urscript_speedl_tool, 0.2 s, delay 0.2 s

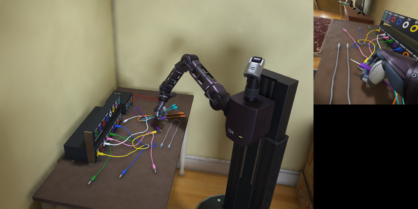R 51 987 1597, 29 90 -34, -77 0 -64, 1, tips 15 31 89, 15 51 91, 6 38 52, -8 36 47, -18 35 43. Base. Camera 1054, 1 48 88, 100 -1 0

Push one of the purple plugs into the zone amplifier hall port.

speedl(in_tool([-0.003, -0.002, 0.000, 0.00, 0.00, 0.00]), a=5)
rq_move(255)
set_thumb([0.000, 0.000, 0.000])
set_index([0.000, 0.000, 0.000])
set_middle([0.000, 0.000, 0.000])
set_ring([0.000, 0.000, 0.000])
set_little([0.000, 0.000, 0.000])
set_base([0.199, 0.152, -0.28])
